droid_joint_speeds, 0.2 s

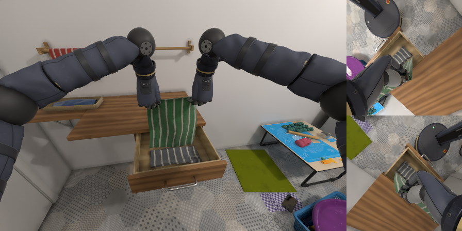R joints 115 23 -93 75 102 -92 -142, 632 -102 987, 75 18 -64, -62 -16 -77, 0, tips 14 39 125, 21 48 125, 6 48 126, -12 47 122, -28 49 109. L joints 111 23 -84 81 95 -101 -118, 600 104 987, 76 5 -64, 64 4 77, 0, tips 16 -42 125, 21 -53 126, 4 -46 125, -13 -47 122, -28 -49 109. Torso joints 487. Base. Head 0 33. Camera 140 0 1219, 84 0 -54, 0 -100 0

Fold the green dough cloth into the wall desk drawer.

[0.04, 0.12, -0.12, 0.28, 0.08, 0.10, 0.14, 1.00, 0.000, 0.000, 0.000, 0.000, 0.000, 0.000, 0.000, 0.000, 0.000, 0.000, 0.000, 0.000, 0.000, 0.000, 0.000, -0.05, 0.08, 0.00, 0.24, 0.02, 0.02, 0.16, 1.00, 0.000, 0.000, 0.000, 0.000, 0.000, 0.000, 0.000, 0.000, 0.000, 0.000, 0.000, 0.000, 0.000, 0.000, 0.000, 0.000, 0.000, 0.000, 0.00, 0.00, 0.00]
